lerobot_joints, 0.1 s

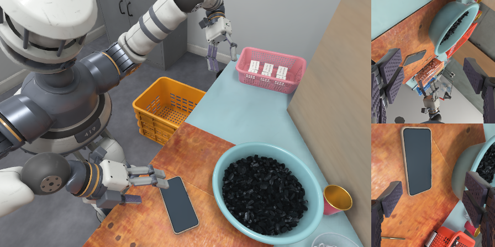R joints 154 48 66 131 97 42 -64, 393 -44 149, 34 54 -77, 41 65 64, 80. L joints 164 18 -84 105 70 -116 -28, 305 437 211, 61 -61 -51, 71 12 69, 80. Torso joints 362. Camera 599 -173 656, -39 52 -76, 80 60 0
{"right_j1.pos": 154.4, "right_j2.pos": 47.9, "right_j3.pos": 66.3, "right_j4.pos": 131.0, "right_j5.pos": 97.3, "right_j6.pos": 42.1, "right_j7.pos": -63.8, "right_grip.pos": 66, "left_j1.pos": 164.2, "left_j2.pos": 18.0, "left_j3.pos": -84.3, "left_j4.pos": 104.9, "left_j5.pos": 70.1, "left_j6.pos": -115.7, "left_j7.pos": -28.3, "left_grip.pos": 67, "t1.pos": 362.1}

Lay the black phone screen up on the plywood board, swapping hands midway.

{"done": true}
